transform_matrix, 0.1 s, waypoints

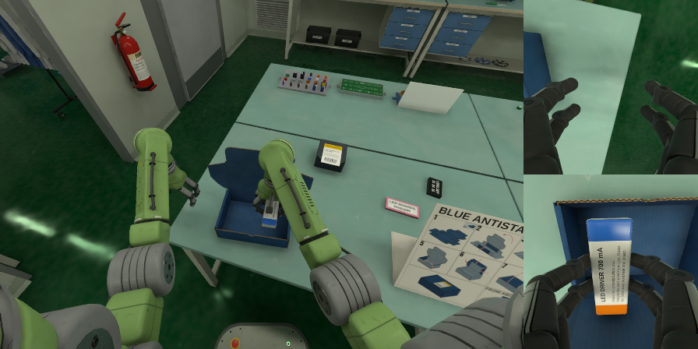R 487 -31 950, 1 2 -100, 16 99 2, 39, tips 18 -27 146, 18 28 146, -18 27 146, -18 -28 146. L 530 281 948, 0 0 -100, 16 99 0, 80, tips 18 48 146, 18 -48 147, -18 -48 146, -18 48 146. Base. Head 0 52. Camera 110 1 1608, 62 0 -79, 0 -100 0
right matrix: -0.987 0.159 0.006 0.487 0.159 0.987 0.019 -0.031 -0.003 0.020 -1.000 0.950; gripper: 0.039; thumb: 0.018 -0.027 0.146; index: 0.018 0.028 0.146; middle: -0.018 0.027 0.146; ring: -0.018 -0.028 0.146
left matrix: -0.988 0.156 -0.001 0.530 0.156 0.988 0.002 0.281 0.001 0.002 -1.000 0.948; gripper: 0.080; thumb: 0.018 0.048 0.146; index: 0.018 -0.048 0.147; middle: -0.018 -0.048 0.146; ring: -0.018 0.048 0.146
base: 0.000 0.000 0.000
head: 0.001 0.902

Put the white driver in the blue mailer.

right matrix: -0.987 0.160 0.010 0.490 0.160 0.987 0.028 -0.017 -0.005 0.030 -1.000 0.939; gripper: 0.025; thumb: 0.018 -0.010 0.141; index: 0.018 0.003 0.138; middle: -0.018 0.001 0.137; ring: -0.018 -0.002 0.138
left matrix: -0.988 0.154 0.007 0.529 0.154 0.988 -0.002 0.281 -0.007 -0.001 -1.000 0.949; thumb: 0.018 0.049 0.146; middle: -0.018 -0.049 0.146
base: 0.000 0.000 0.001
head: 0.003 0.902
